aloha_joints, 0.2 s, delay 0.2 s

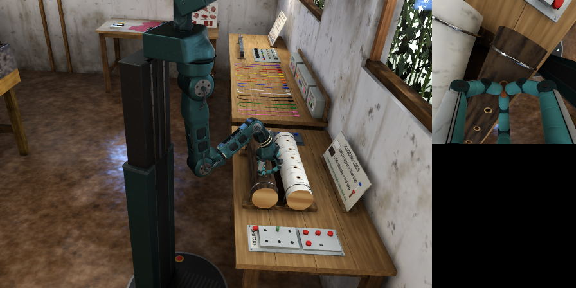R joints -48 -1 125 -20 -88 -154, 325 215 143, 0 0 -100, -96 -28 0, 7, tips 0 -12 135, 10 6 136, -10 6 136. Torso joints 764. Base. Camera 533 -1090 1063, -27 81 -51, 94 35 5
[-0.835, -0.025, 2.188, -0.342, -1.542, -2.694, 0.05, 0.000, -0.012, 0.135, 0.010, 0.006, 0.136, -0.010, 0.006, 0.136, 0.764, 0.000, 0.000, 0.000]

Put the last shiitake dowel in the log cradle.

[-0.835, -0.038, 2.160, -0.343, -1.502, -2.679, 0.00, 0.000, -0.008, 0.132, 0.003, 0.001, 0.131, -0.003, 0.001, 0.131, 0.764, 0.000, 0.000, 0.000]
